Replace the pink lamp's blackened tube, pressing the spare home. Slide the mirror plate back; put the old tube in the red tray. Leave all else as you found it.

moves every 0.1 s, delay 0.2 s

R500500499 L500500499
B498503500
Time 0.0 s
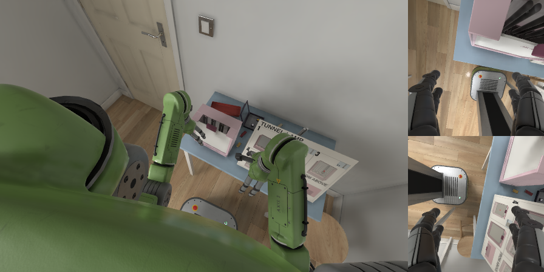C562 R543652290493599508531495595126t518426647i518574647m482574647r482426647e549619214 L480671340506600503595495468126t518574647i518426647m482426647r482574647e459633267 E524562

B494511500
B489521500
L496499499 B483532500
B477542500
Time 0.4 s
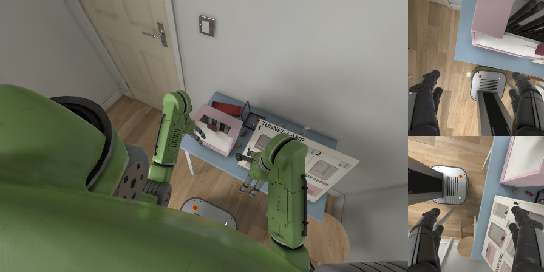C562 R542652290492599508531495595126t518426647i518574647m482574647r482426647e546619214 L479670340505600503595496468126t518574647i518426647m482426647r482574647e457633267 E524562

B473550500
B470555500
B469559500
B468560500
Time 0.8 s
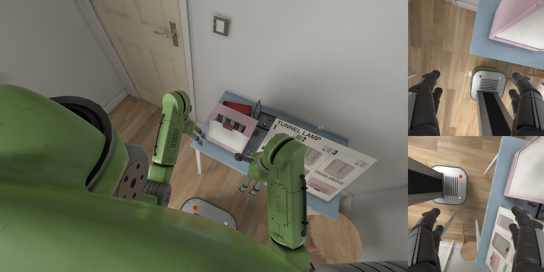C562 R542652290493599508531495595126t518426647i518574647m482574647r482426647e552619215 L480670340506600503595495468126t518574647i518426647m482426647r482574647e462633267 E524562

B469559500
B470556500
B472551500
B476544500
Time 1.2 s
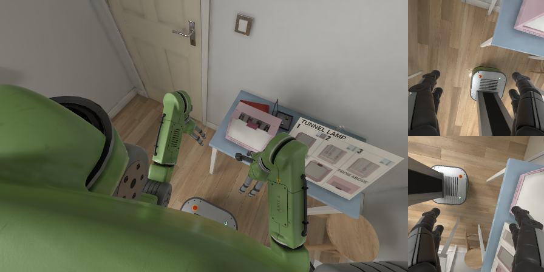C562 R543652290493599508531495595126t518426647i518574647m482574647r482426647e553619215 L481671340506600503595495468126t518574647i518426647m482426647r482574647e463633267 E524562

B481536500
B487526500
B492514500
hold
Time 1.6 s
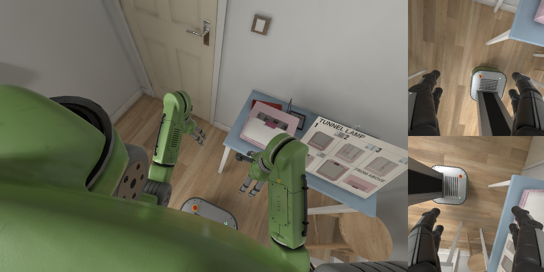C562 R544651290493599508531495595126t518426647i518574647m482574647r482426647e553619215 L481670340506600503595495468126t518574647i518426647m482426647r482574647e463633268 E524562

hold
hold
hold
hold
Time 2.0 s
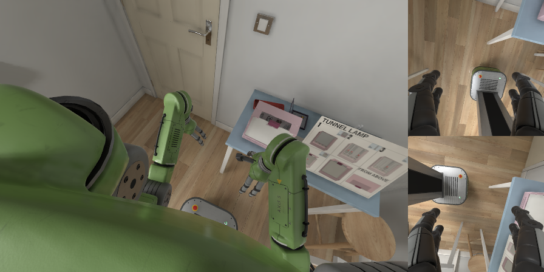C562 R543652290493599508531495595126t518426647i518574647m482574647r482426647e549619214 L481670340506600503595495468126t518574647i518426647m482426647r482574647e459633267 E524562

hold
hold
hold
hold
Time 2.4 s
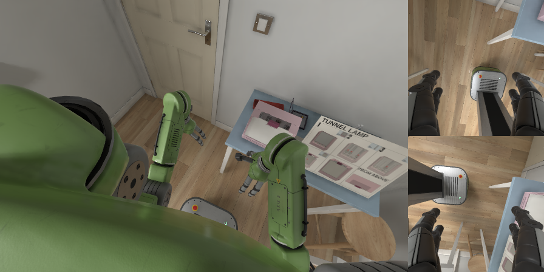C562 R543652290493599508531495595126t518426647i518574647m482574647r482426647e550619214 L480671340506600503595495468126t518574647i518426647m482426647r482574647e460633267 E524562

R506498502503494500500t500502500i500498500m500498500r500502500 L510496500502498500500t500498500i500502500m500502500r500498500
R511496505507486499500t500508500i500492500m500492500r500508500 L519492501504495499500t500492500i500508500m500508500r500492500e500499498
R517495508511475496500t500512500i500488500m500488500r500512500 L532487502507491496500t500488500i500512500m500512500r500488500
R519494510513467492500t500511500i500489500m500489500r500511500 L543483503509487494500t500489500i500511500m500511500r500489500
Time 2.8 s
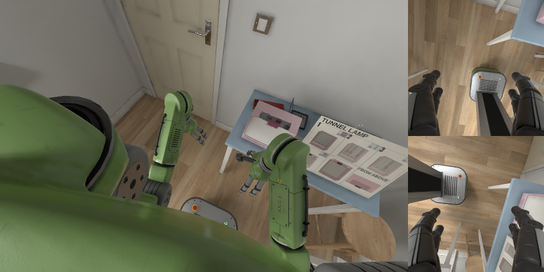C562 R545651291492599511522491597126t518429647i518571647m482571647r482429647e549620214 L484669340506600506596496471126t518571647i518429647m482429647r482571647e459633267 E524562

R519494510512463489500t500508499i500489499m500489499r500511499 L551480504509483492500t500491500i500511500m500511500r500489500
R519493509511461487500t500506500i500489500m500489500r500511500e497506496 L555479505507480490500t500494500i500511500m500511500r500489500e503505506
R518494509509461485500t500505500i500489500m500489500r500511500 L556479506504478489500t500496500i500511500m500511500r500489500
R517494509508461483500t500506500i500488500m500488500r500512500 L557479506501477488500t500495500i500511500m500511500r500489500
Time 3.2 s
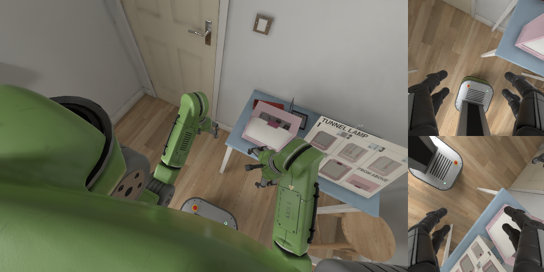C562 R552649296496597524477476594101t518441647i518558647m482558647r482442647e548621212 L501663342512598518599490489102t518559647i518441647m482441647r482559647e461635269 E524562

R515495508506462482500t500507500i500489500m500489500r500511500 L557479507498476489500t500494500i500511500m500511500r500489500
R515495508505462481500t500508500i500489500m500489500r500511500 L557479506495475490500t500492500i500511500m500511500r500489500
R515495508503462481500t500509500i500488500m500488500r500512500 L557479506492474491500t500491500i500512500m500512500r500488500
R515495508501462480500t500509500i500488500m500488500r500512500e499497500 L558480507491474493500t500491500i500512500m500512500r500488500e545487534
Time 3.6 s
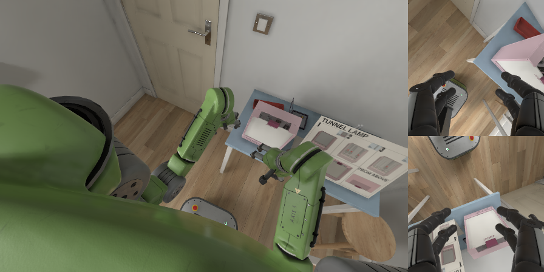C562 R559647300503594533425480564080t518448647i518545647m482545647r482455647e547622211 L525654345519595524594476522082t518553647i518454647m482454647r482546647e469634278 E524562

R515495508500462480500t500509500i500488500m500488500r500512500 L558481507489474496500t500491500i500512500m500512500r500488500
R515495508499462480500t500508500i500488500m500488500r500512500 L559481507488475499500t500492500i500505500m500505500r500495500
R515493509497462480500t500511500i500488500m500488500r500512500 L559481507488477502500t500490500i500505500m500505500r500495500
R515494509496462481500t500512500i500489500m500489500r500511500 L558482507489479505500t500488500i500503500m500503500r500497500
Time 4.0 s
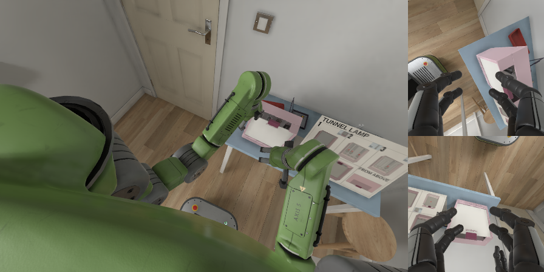C562 R566644303509592538401505513056t518459647i518531647m482531647r482469647e546619211 L549646347517597517577476559058t518542647i518468647m482468647r482532647e487627291 E524562

R516494509494462482500t500512500i500494500m500494500r500506500 L555483507490482507500t500497499i500506499m500506499r500494499
R518493510493462482500t500512500i500496500m500496500r500504500 L550484506492485507500t500490497i500519495m500519495r500481495e548445523
R519492511493462484500t500503499i500495498m500495498r500505498e501491509 L537488504494490505500t500497500i500501500m500501500r500499500e535452516
R520492512492464487500t500510497i500483494m500483494r500517494 L524491503497494503500t500491499i500509498m500509498r500491498
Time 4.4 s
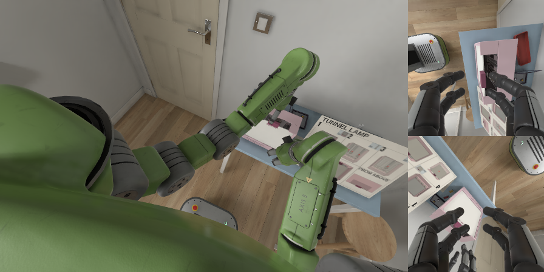C562 R572642307513592537413529459031t518473647i518520647m482520647r482480647e546616215 L573639350505600504558494581043t518532647i518473647m482473647r482527647e510608303 E524562

R516494510492472491500t500504500i500500499m500500499r500500499 L509496501499497501500t500500501i500491502m500491502r500509502
R512493508495481494500t500507499i500494498m500494498r500506498 L501497501
R505496503498490497500t500512496i500488495m500488495r500512495 Lt500503501
Rt500499501i500506502m500506502r500494502e506526517
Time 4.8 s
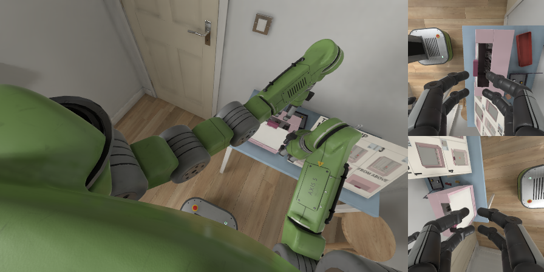C562 R581640312512594532448534421015t518481646i518513644m482513644r482487644e548611225 L582638351499600500551500586034t518526646i518476646m482476646r482524646e520594308 E524562

R499500499 L498499499500500500500
Rt500493503
Rm500506502r500494502e506526515
Re506525514
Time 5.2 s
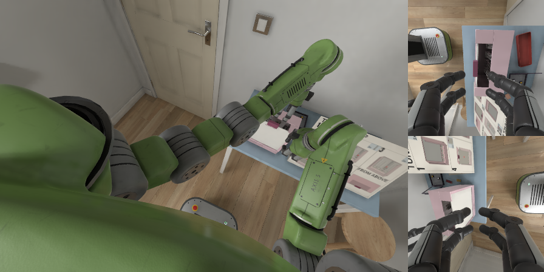C562 R582640312512594532451534420019t518481646i518517646m482517646r482483646e549611226 L582638351500600500551500586039t518528647i518472646m482472646r482528646e521594308 E524562

Re506525514
R497498499 L497498500
L496498499
hold
R498499500
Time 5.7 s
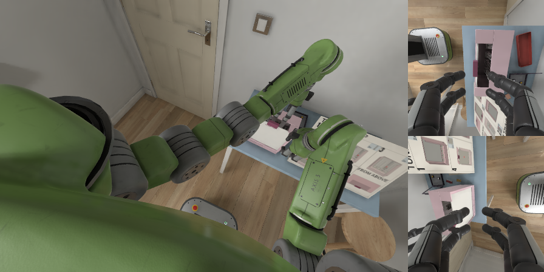C562 R581640312512594532451534420021t518481646i518519646m482519647r482481647e549611226 L582638351500600500551500586039t518528647i518472646m482472646r482528646e520594308 E524562

hold
hold
L498509499t500495500i500505500m500505500r500495500
L498520499
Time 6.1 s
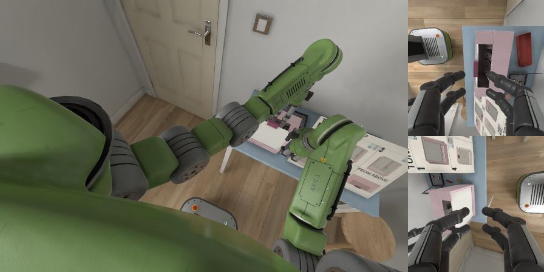C562 R581640313512594532451534420021t518481646i518519646m482519647r482481647e549611226 L581638351500600500551500586039t518528647i518472646m482472646r482528646e520595308 E524562

L498531500500501500500t500495500
L498535500500501499500t500494498i500509498m500509498r500491498
L498534500t500499500i500501500m500501500r500499500
L498528499
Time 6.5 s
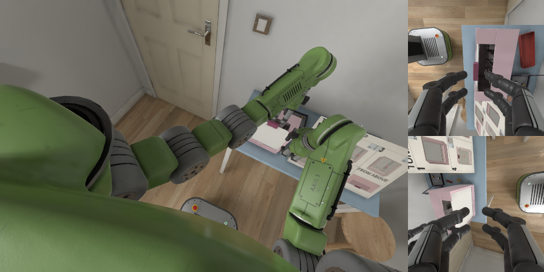C562 R581640313512594532451534420021t518481646i518519646m482519647r482481647e549611226 L581645351499600500552500586030t518523647i518477646m482477646r482523646e520598308 E524562

L498523499
L498519499
L499511499
hold
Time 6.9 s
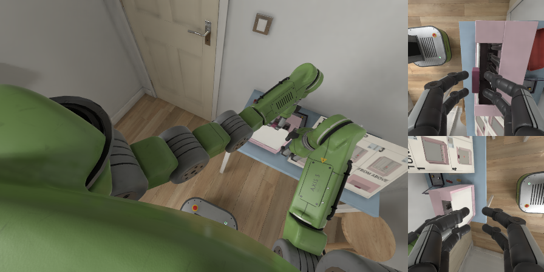C562 R581640313512594532451534420021t518481646i518519646m482519647r482481647e549611226 L581658351500600500552500585027t518522646i518478646m482478646r482522646e518603307 E524562

hold
hold
L498498499t500495500i500504500m500504500r500496500
L498498499500501500500
L498498499t500495500i500504500m500504500r500496500
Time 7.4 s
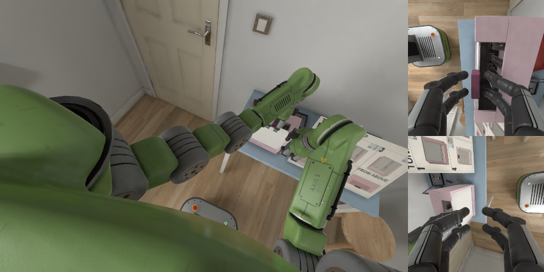C562 R581640313512594532451534420021t518481646i518519646m482519647r482481647e549611226 L581661351500600500552500585028t518522647i518478646m482478646r482522646e518604307 E524562

Lt500495500i500504500m500504500r500496500
Lt500495500i500504500m500504500r500496500
L498499499t500495500i500504500m500504500r500496500
Lt500495500i500504500m500504500r500496500
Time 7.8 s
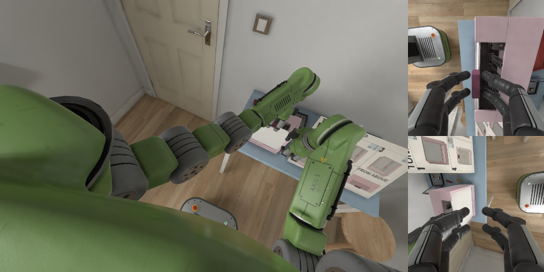C562 R581640313512594532451534420021t518481646i518519646m482519647r482481647e549611226 L581661351500600500553500585018t518516647i518482646m482482646r482518646e518604307 E524562

Lt500500499i500499500m500504500r500496500
Lt500501500i500499500m500499500r500496500
Lt500494498i500507498m500506498r500495498
L499498499t500484494i500521491m500520491r500481491
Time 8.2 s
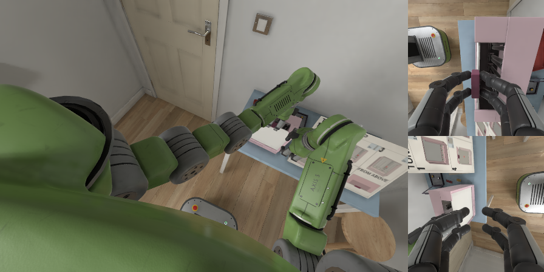C562 R581640313512594532451534420021t518481646i518519646m482519647r482481647e549611226 L581661351500600500553500585013t518513647i518484647m482485647r482514647e518604306 E524562

L499494499t500476488i500533482m500532482r500469482
L499487499t500474486i500536479m500536479r500466479
L498476499m500535479
L498467499t500475486
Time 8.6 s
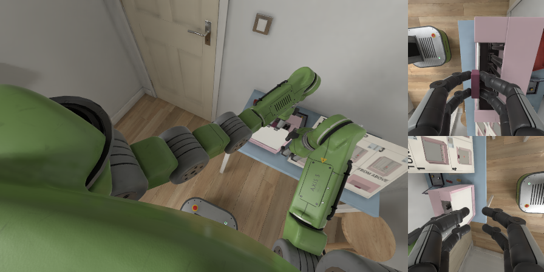C562 R581640312512594532451534420021t518481646i518519646m482519647r482481647e549611225 L581659351500600500553500585008t518511646i518486646m482487646r482512646e518603306 E524562

L499460499i500534480m500534480
L499458499
L499457499
L498458500
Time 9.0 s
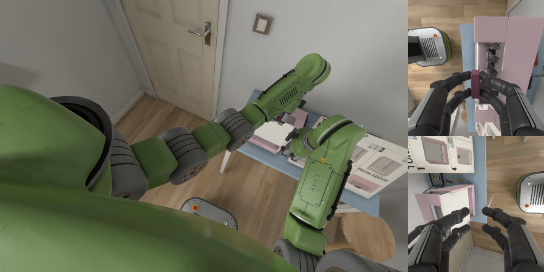C562 R581640312512594532451534420021t518481646i518519646m482519647r482481647e549611226 L581646351500600500553500585008t518511646i518486646m482487646r482512646e519600307 E524562

L498458499
L498458499
L499458499
L499458499
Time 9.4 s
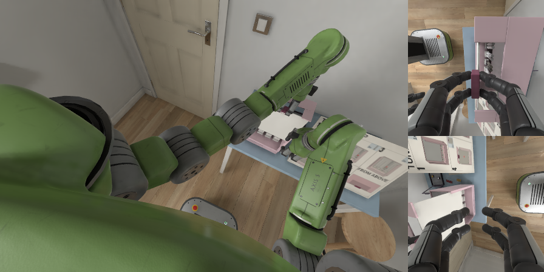C562 R581640312512594532451534420021t518481646i518519646m482519647r482481647e549611226 L581629351500600500553500585008t518511646i518486646m482487646r482512646e520591308 E524562

L498457499
L496460501500500499500
L488470514502500498500
R499500500 L478483528504500498500
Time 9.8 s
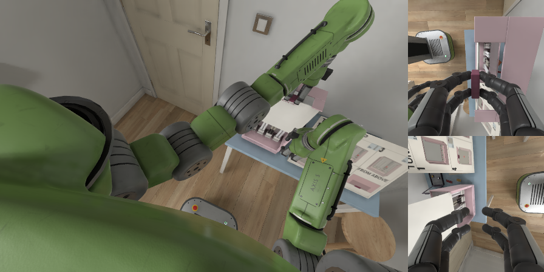C562 R581640312512594532451534420021t518481646i518519646m482519647r482481647e549611226 L581612351500600500553500585008t518511646i518486646m482487646r482512646e521578309 E524562

R499503509e504507512 L469493539505500497500e480491513
R500506521 L465497545506500496500e476495514
R501511537500501499500e505506517 L465499547507500496500e477502515
R503515548501501498500e504498516 L466499547508500496500e480509516
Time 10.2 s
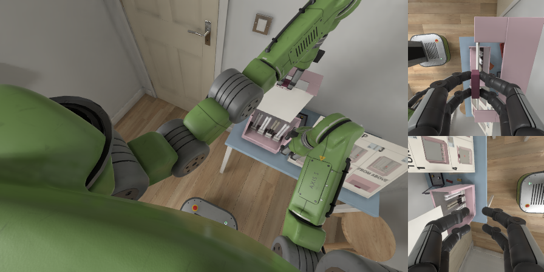C562 R582641317512594532451534420021t518481646i518519646m482519647r482481647e550613230 L571605366505600507553492585008t518511646i518486646m482487646r482512646e514571314 E524562

R504516556502501497500 L466498546508500496500
R505517559502501497500 L466499545508499496500
R504516558503501495500 L466499544507499496500
R503516553504501494500 L468498542506500497500
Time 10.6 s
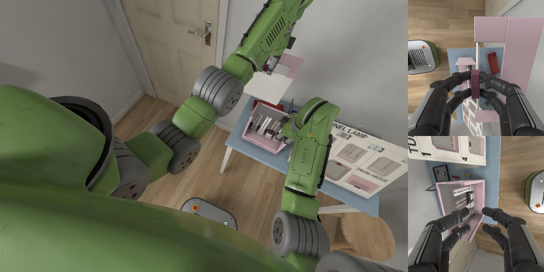C562 R584648335515593533450536421022t518481646i518519646m482519647r482481647e553612241 L559606383510598516552482583008t518511646i518486646m482487646r482512646e507575319 E524562

R502512540503501495500 L474498533505500498500
R501507526503501497500 L482497522503500498500
R500502512 L491498509502500499500
hold
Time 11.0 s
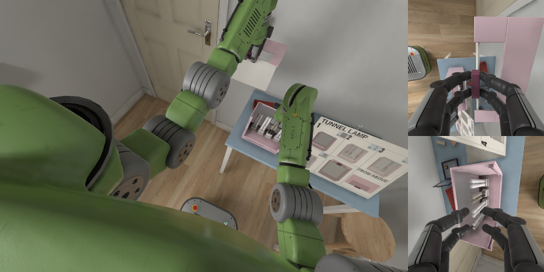C562 R586654355521592534452540422022t518481646i518519646m482519647r482481647e556612257 L548607399514597522551474582008t518511646i518486646m482487646r482512646e500577325 E524562

hold
hold
R500500499
hold
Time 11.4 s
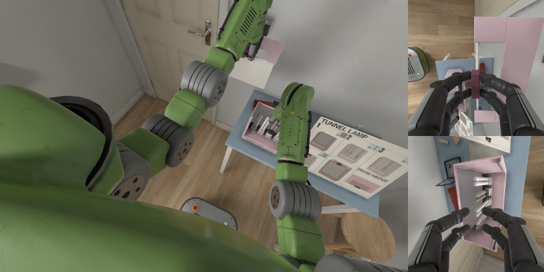C562 R585654357522591536452542423022t518481646i518519646m482519647r482481647e556612260 L547606401514596523551473582008t518511646i518486646m482487646r482512646e499577327 E524562

R500500499
R501500499 L500499498t500474485r500468481
hold
hold
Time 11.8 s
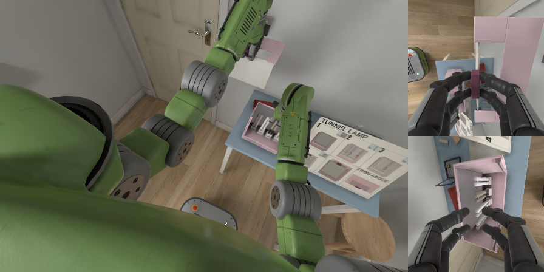C562 R586655357522591536452542423022t518481646i518519646m482519647r482481647e556613260 L547606401514596523551473582008t518511646i518486646m482487646r482512646e499577327 E524562

hold
hold
R506507502500499499500
R513515505
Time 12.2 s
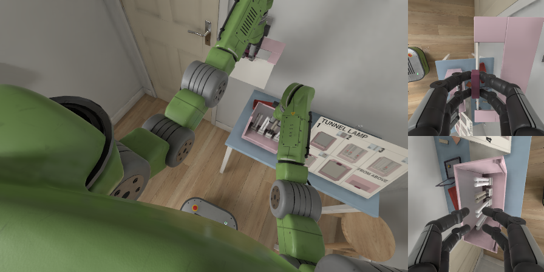C562 R586655357522591536452542423022t518481646i518519646m482519647r482481647e556613260 L547606401514596523551473582008t519511646i518486646m482487646r482512646e499577327 E524562

R519522507500499499500
R520525509500499500500
R514527506500499500500
R507525502
